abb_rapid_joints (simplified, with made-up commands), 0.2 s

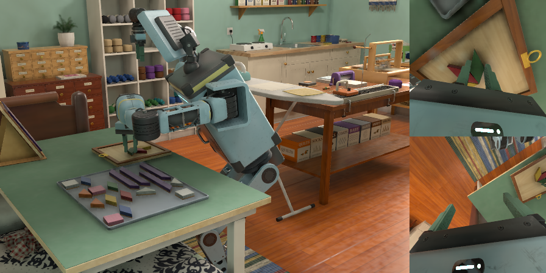R joints 52 128 17 108 140 -110 26, 293 -403 1196, 0 0 -100, 0 100 0, 110. L joints 116 19 -85 111 86 -95 -24, 421 27 857, 0 0 -100, 90 -43 0, 30. Torso joints 337. Base. Camera 646 1889 1455, -28 -92 -28, -96 29 -1
T_ROB_R: MoveAbsJ [51.6,128.1,17.0,107.7,139.7,-109.7,25.9], v10, fine, tool0;
T_ROB_R: g_MoveTo 110.0;
T_ROB_L: MoveAbsJ [116.1,19.3,-84.7,111.2,86.0,-95.2,-23.8], v10, fine, tool0;
T_ROB_L: g_MoveTo 30.2;
Set_torso [337.3];
Set_base [0.0,0.0,0.0];

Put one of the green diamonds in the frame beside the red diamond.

T_ROB_L: MoveAbsJ [115.7,19.2,-85.1,111.6,85.4,-94.9,-23.4], v30, fine, tool0;
T_ROB_L: g_MoveTo 27.3;
